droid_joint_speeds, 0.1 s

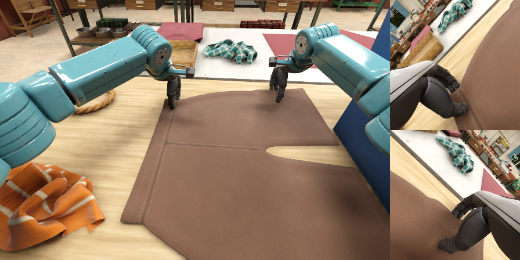R joints 108 17 -72 29 62 -61 19, 821 -275 15, -1 0 -100, 99 -10 -1, 61, tips 15 8 124, 21 82 125, 4 85 125. L joints 108 9 -80 51 61 -67 39, 766 67 15, -3 0 -100, -99 12 3, 36, tips 15 -21 124, 21 -73 125, 4 -71 125. Torso joints 100. Base. Head 0 42. Camera 253 0 355, 74 0 -67, 0 -100 0

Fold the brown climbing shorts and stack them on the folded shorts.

[0.01, 0.05, 0.00, 0.13, 0.00, -0.10, 0.06, 0.45, 0.002, 0.014, 0.000, 0.000, -0.027, 0.000, 0.000, -0.016, -0.001, 0.00, 0.07, 0.00, 0.13, -0.01, -0.03, 0.06, 0.69, 0.000, -0.013, 0.000, 0.000, 0.012, 0.000, 0.000, 0.018, 0.000, -0.001, 0.000, 0.000, 0.00, 0.00, 0.00]
